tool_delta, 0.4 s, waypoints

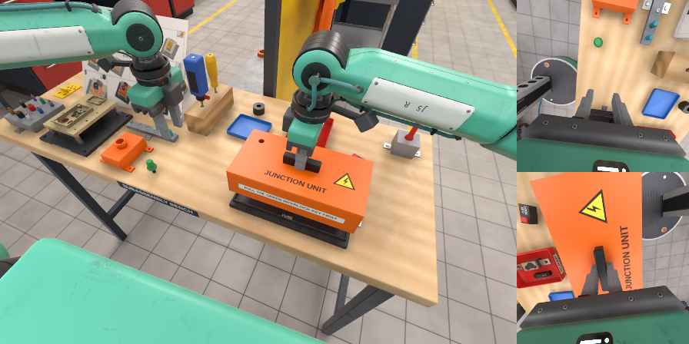R 91 388 353, 0 100 0, -39 0 -92, 16. L -197 374 441, 0 100 -1, 39 0 92, 34. Base. Camera 544, 0 77 64, 100 0 0

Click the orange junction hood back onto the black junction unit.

R500500518500500500485 L500500500 B500500500
